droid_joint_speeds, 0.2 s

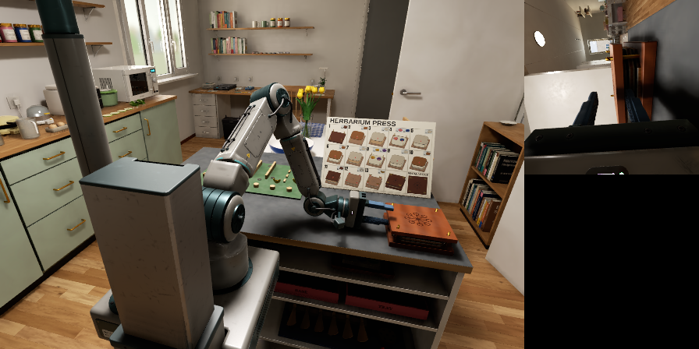R joints 4 55 -29 124 67 -64 -84, 397 -419 67, 1 -100 -5, 0 5 -100, 42. Torso joints 516. Base. Camera -451 -258 560, 87 25 -42, 27 -96 -1

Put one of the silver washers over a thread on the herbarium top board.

[-0.08, -0.02, 0.03, 0.07, 0.09, -0.04, 0.00, 0.74, 0.000, 0.000, 0.000, 0.00]
